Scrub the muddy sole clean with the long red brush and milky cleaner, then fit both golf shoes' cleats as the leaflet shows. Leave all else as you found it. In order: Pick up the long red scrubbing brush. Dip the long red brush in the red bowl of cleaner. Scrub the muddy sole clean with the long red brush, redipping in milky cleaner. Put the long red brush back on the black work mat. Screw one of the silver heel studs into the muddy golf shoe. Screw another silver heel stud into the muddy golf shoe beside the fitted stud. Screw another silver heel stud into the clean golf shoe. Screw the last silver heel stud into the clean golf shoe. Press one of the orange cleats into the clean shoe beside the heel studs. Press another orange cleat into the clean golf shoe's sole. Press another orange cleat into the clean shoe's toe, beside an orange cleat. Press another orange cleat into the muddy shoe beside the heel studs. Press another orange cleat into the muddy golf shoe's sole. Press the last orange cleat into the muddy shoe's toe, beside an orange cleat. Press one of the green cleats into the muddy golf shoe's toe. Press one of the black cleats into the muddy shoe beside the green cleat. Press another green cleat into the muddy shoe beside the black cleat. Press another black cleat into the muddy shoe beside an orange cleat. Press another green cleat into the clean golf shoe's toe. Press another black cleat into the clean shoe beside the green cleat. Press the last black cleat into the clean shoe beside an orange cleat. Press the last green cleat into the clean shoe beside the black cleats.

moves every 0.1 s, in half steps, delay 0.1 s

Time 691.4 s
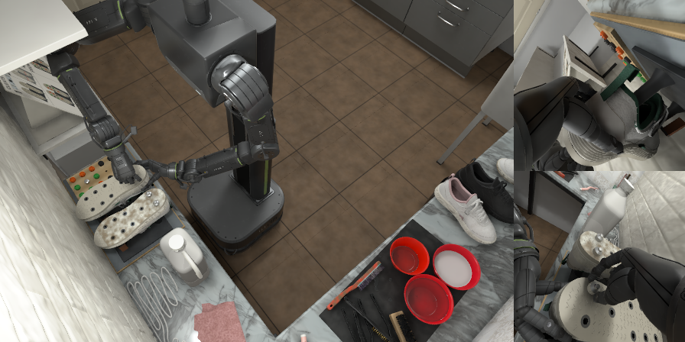C561 R399771394505600504540502408001t503529605i523546605m506538558r491535552l482534547e352688466 L395787401422493437563500422066t514507604i518430606m504426606r490425602l477426592e508750416

hold
Rt511508498
Rt510510497i496491496
Rt511511496i496490495
Rt511512496i496490495
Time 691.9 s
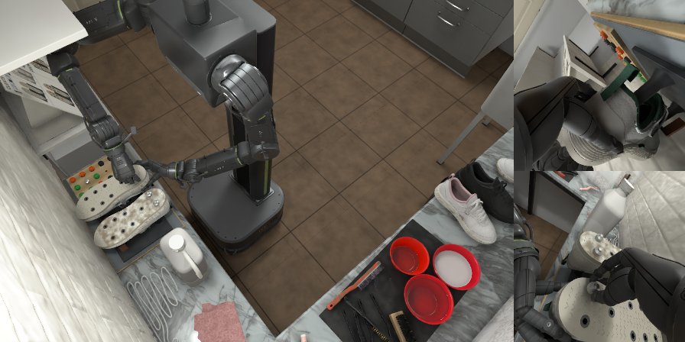C561 R399771394504600504540502408005t507526605i519549606m506538558r491535552l482534547e352688466 L395787401422493437563500422066t514507604i518430606m504426606r490425602l477426592e508750416

Ri496489495
Rt510514495
hold
Rt504500499i498501500
Rt503498500i499504500
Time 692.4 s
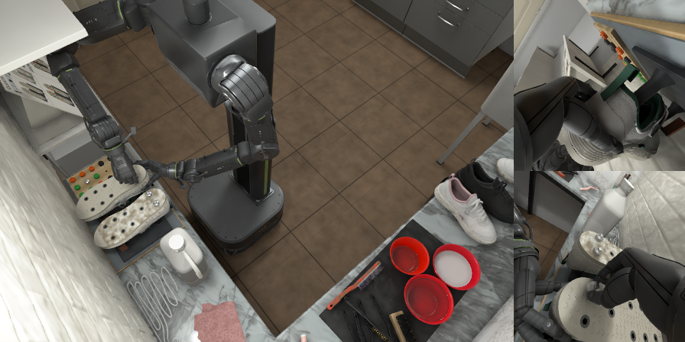C561 R398771394505600504540502408008t513524605i514551605m506538558r491535552l482534547e352688466 L395787401422493437563500422066t514507604i518430606m504426606r490425602l477426592e508750416

Rt503496500i499505500
Rt499497500i501504500
R502500500t493499500i506502500
Rt488502500i511498500
Rt487505500i512495500
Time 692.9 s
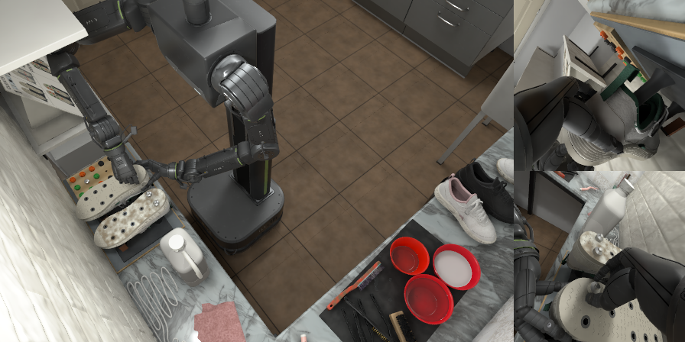C561 R399771394505600504540502408013t509521605i519555605m506538558r491535552l482534547e352688466 L395787401422493437563500422066t514507604i518430606m504426606r490425602l477426592e508750416

Rt492507500i507493500
Rt501510499i500490498
Rt508513498i494487496
Rt510514497i493487495
Rt511509499i495492497 Lt496467502i500520497r500505501
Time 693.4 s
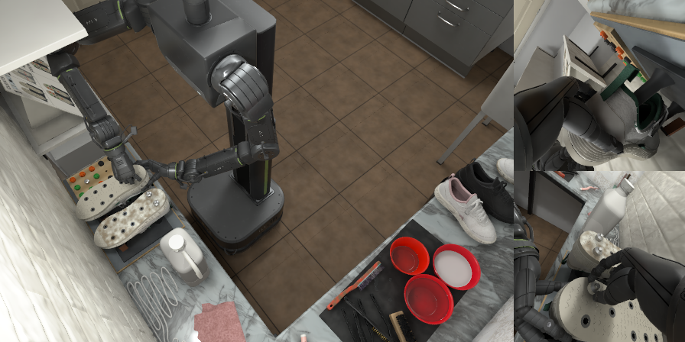C561 R399772394505600504540502408001t503528604i523546604m506538558r491535552l482534547e352688466 L395787401422493437563500422066t514507604i518430606m504427606r490425602l477426592e508750416

Rt511509498i495492497
hold
Rt511511497i495491496
Rt511512496 Lr500504500
Rt511513496i495490496
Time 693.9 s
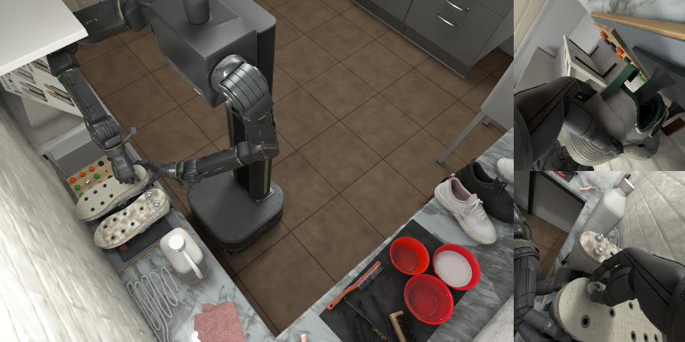C561 R399771394505600504540502408005t507525605i519548605m506538558r491535552l482534547e352688466 L395787401422493437563500422066t514507604i518430606m504426606r490425603l477426592e508750416

hold
Rt509515495
Rt508516495
Rt504499499i498503500
Rt503497499i498506500
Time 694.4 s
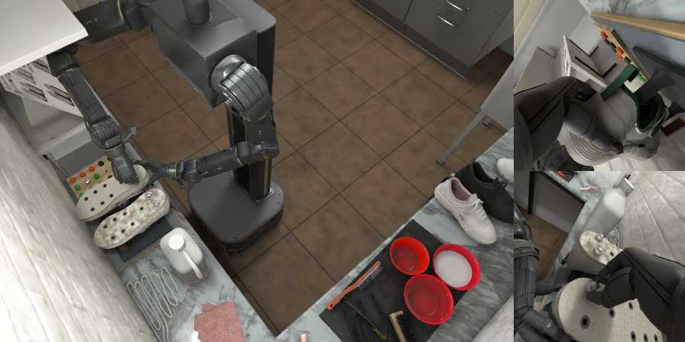C561 R399771394505600504540502408008t514524605i514550606m506538558r491535552l482534547e352688466 L395787401422493437563500422066t513507604i518430606m504426606r490425603l477426592e508750416

Rt501497500
Rt496498500i504504500
Rt490501500i510500500
Rt487504500i513496500
Rt489506500i509494500
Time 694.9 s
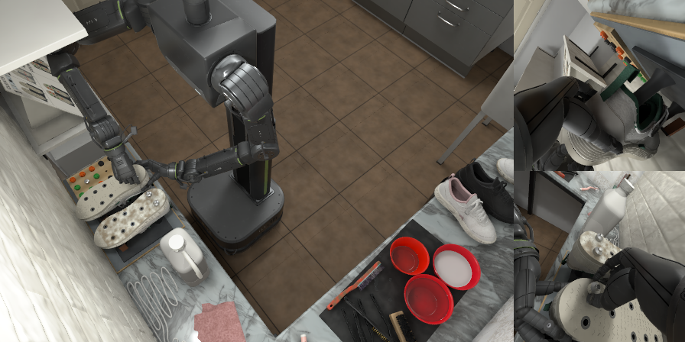C561 R399772394505600504540502408012t506522605i521555606m506538558r491535552l482534547e352688466 L395787401422493437563500422066t513507604i518430606m504426606r490424603l477426592e508750416

Rt497509500i502492499
Rt506512499i496488497
Rt510514498i493486496
Rt512510498i495491497
hold
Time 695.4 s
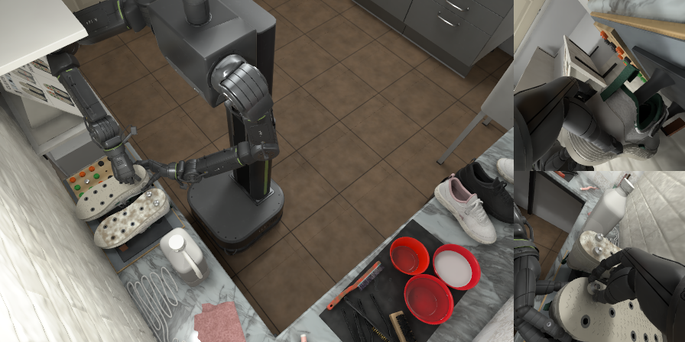C561 R399772394505600504540502408001t503528605i522546605m506538558r491535552l482534547e352688466 L395787401422493437563500422066t513507604i518430606m504426606r490425603l477426592e508750416

Ri496492496
Rt511511497i495491496
Rt511512496i495491495
hold
Rt511514495i497489495
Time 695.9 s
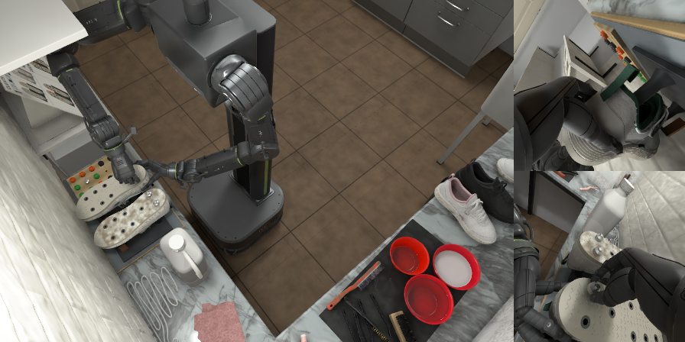C561 R399772394505600504540502408006t508525605i518549605m506538558r491535552l482534547e352688466 L395787401422493437563500422066t513507604i518430606m504426606r490425603l477426592e508750416

Ri498489496
hold
Rt505501499i498502500
Rt503498499i498505500
Rt502497500i498506500 Lt498467502i499520497r501504500
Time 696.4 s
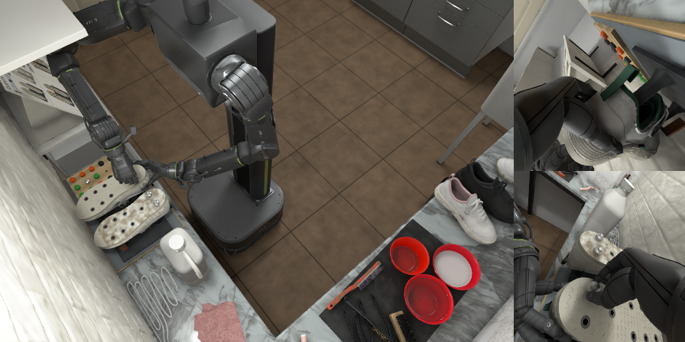C561 R399772394505600504540502408010t514523605i513552605m506538558r491535552l482534547e352688466 L395787401422493437563500422066t513507604i518430606m504426606r490425603l477426592e508750416

Rt498498500i501504500
Rt492500500i507501500
Rt488503500i512497500
Rt488505500i512495500
Rt494507500i506493500
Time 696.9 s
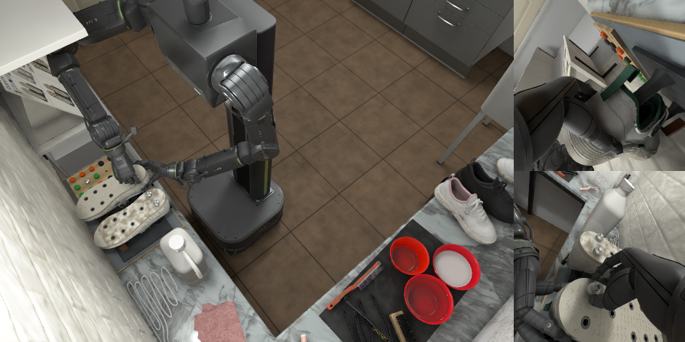C561 R399771394505600504540502408010t504523605i524553605m506538558r491535552l482534547e352688466 L395787401422493437563500422066t513507604i518430606m504426606r490424603l477426592e508750416

Rt502511499i498490498
Rt509514498i493486496
Rt512510499
hold
Rt511509498
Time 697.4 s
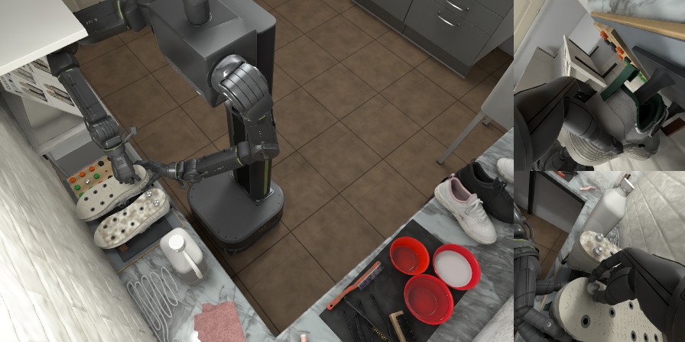C561 R399772394505600504540502408002t504527605i522546605m506538558r491535552l482534547e352688466 L395787401422493437563500422066t514507604i518430606m504426606r490425603l477426592e508750416

Rt511511497i495491496
Rt511511496
Rt511512496i494491495
hold
Rt510514495i496489495
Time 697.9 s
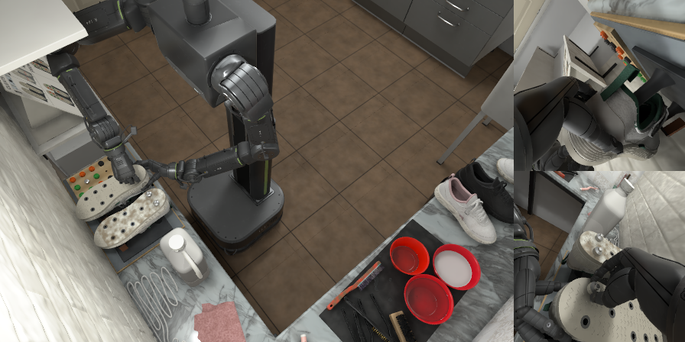C561 R399772394505600504540502408007t509524605i516549605m506538558r491535552l482534547e352688466 L395787401422493437563500422066t513507604i518430606m504426606r490425603l477426592e508750416

Rt509515495i499488496
Rt505501499i498501500
Rt503499500i499504501
Rt502497500i499506500
Rt500497500i500504500
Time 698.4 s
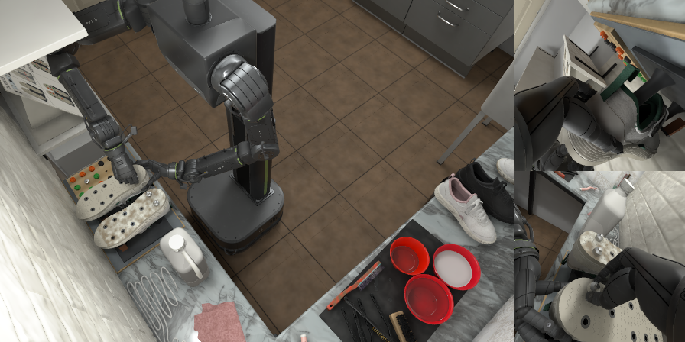C561 R399771394505600504540502408011t514522605i513553606m506538558r491535552l482534547e352688466 L395787401422493437563500422066t513507604i518430606m504426606r490425603l477426592e508750416

Rt495499500i505502500
Rt489502500i510498500
Rt487505500i512495500
Rt491507499i508494499
Rt499509499i501492498
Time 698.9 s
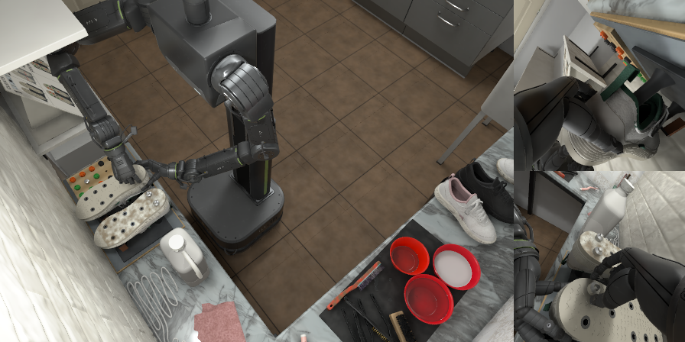C561 R399772394505600504540502408008t502524605i525551606m506538558r491535552l482534547e352688466 L395787401422493437563500422066t513507604i518430606m504426606r490425603l477426592e508750416

Rt507512499i495488497
Rt510514498i493487496
Rt511509499i495491498
Rt511509498i496492497
hold
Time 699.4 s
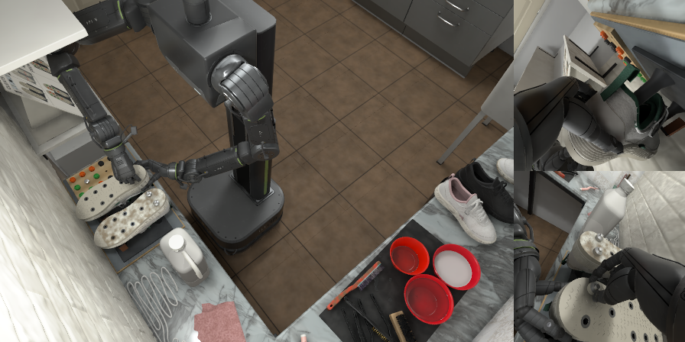C561 R399771394505600504540502408003t504527605i521547606m506538558r491535552l482534547e352688466 L395787401422493437563500422066t514507604i518430606m504426606r490425603l477426592e508750416

Rt511511497i496491496
Rt511512496i495490495
Rt511513496
hold
Rt509515495i498488495
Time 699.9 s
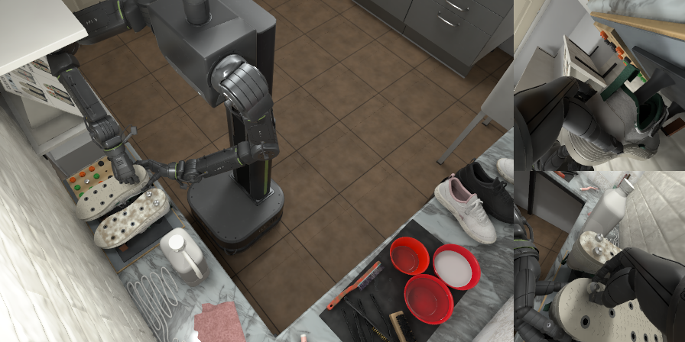C561 R399771394505600504540502408007t510524605i516550605m506538558r491535552l482534547e352688466 L395787401422493437563500422066t514507604i518430606m504426606r490425603l477426592e508750416

hold
Rt505500499i498502500
Rt503497499i499505500
Rt502497499i500506500
Rt497498500i503504500
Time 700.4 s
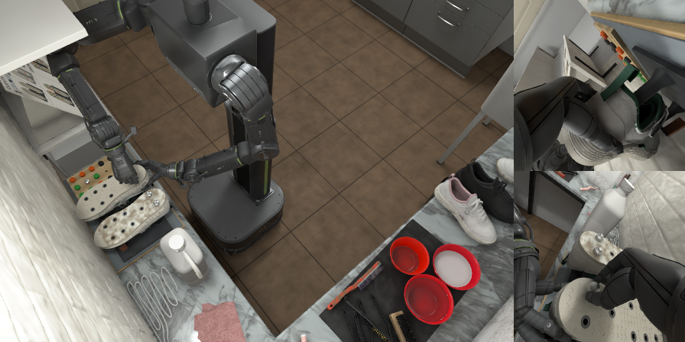C561 R399771394505600504540502408012t515522604i513554605m506538558r491535552l482534547e352688466 L395787401422493437563500422066t514507604i518430606m504426606r490425603l477426592e508750416

Rt490500500i508501500
Rt487504500i512496500
Rt488505500i511494500
Rt496508500i504492499
Rt504511500i497489498
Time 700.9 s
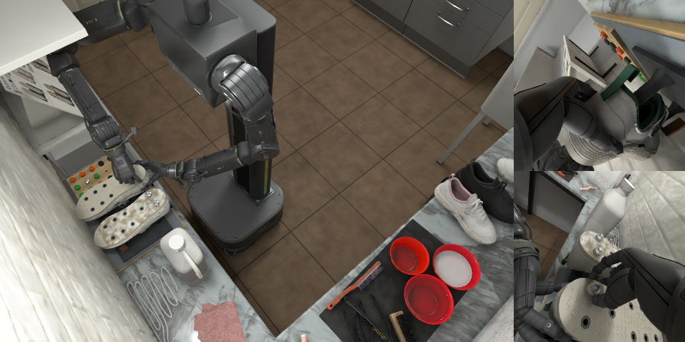C561 R399772394505600504540502408006t501525604i526550605m506538558r491535552l482534547e352688466 L395787401422493437563500422066t514507604i518430606m504426606r490425603l477426592e508750416

Rt510514498i493487496
Rt512510499
Rt511509498
Rt511509498i495492497
Rt511510497i495491496
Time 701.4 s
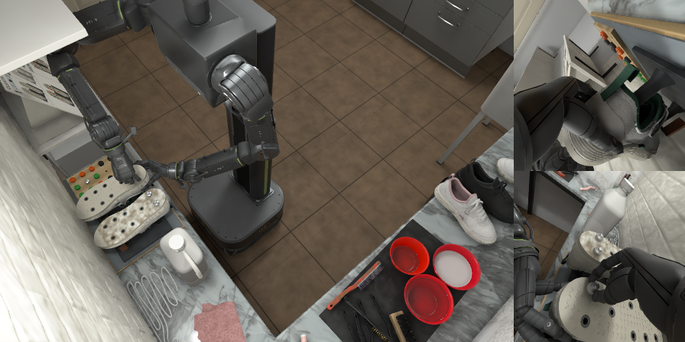C561 R399772394505600504540502408003t505527605i522547605m506538558r491535552l482534547e352688466 L395787401422493437563500422066t514507604i518430606m504426606r490425603l477426592e508750416

Rt511511496
Rt511513496i496490496
Ri496490495
Rt509515495
Rt508515495
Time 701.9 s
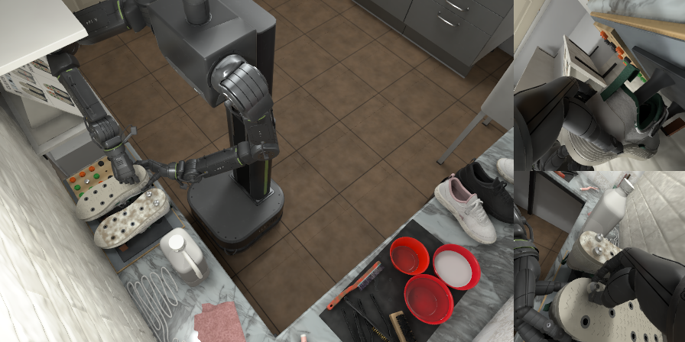C561 R399771394505600504540502408007t511524605i515550605m506538558r491535552l482534547e352688466 L395787401422493437563500422066t514507604i518430606m504426606r490425603l477426592e508750416

Rt504501499i497501500
Rt504498499i498504500
Rt503496499i498506500
Rt500497500i501504500
Rt493499500i506502500
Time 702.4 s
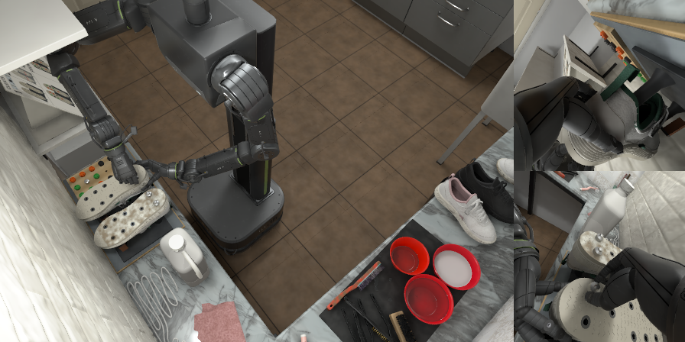C561 R399771394505600504540502408013t515521604i513555605m506538558r491535552l482534547e352688466 L395787401422493437563500422066t514507604i518430606m504426606r490425603l477426592e508750416

Rt488503500i511498500
Rt487506500i512495500
Rt492507500i507493500
Rt501510500i500491499
Rt508513499i494487497
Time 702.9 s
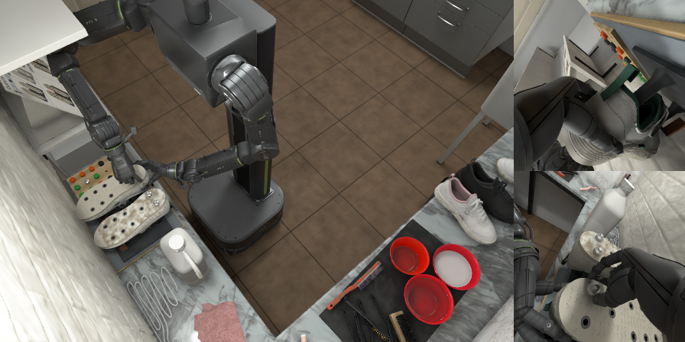C561 R399772394505600504540502408004t502527605i525549605m506538558r491535552l482534547e352688466 L395787401422493437563500422066t514507604i518430606m504426606r490425603l477426592e508750416

Rt510514498i493487496
Rt511509499i495491497
Rt511509498
Rt512510497i496491496
Ri495491495
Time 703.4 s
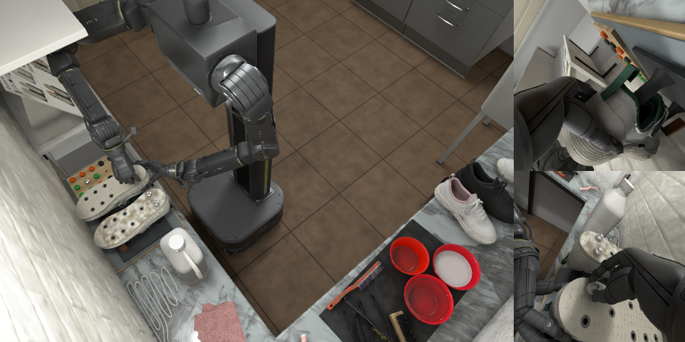C561 R399771394505600504540502408003t505527605i522547606m506538558r491535552l482534547e352688466 L395787401422493437563500422066t514507604i518430606m504426606r490425603l477426592e508750416

Rt511512496
Rt511513496i495490495
Rt510514495
Rt509515495
Ri500488496
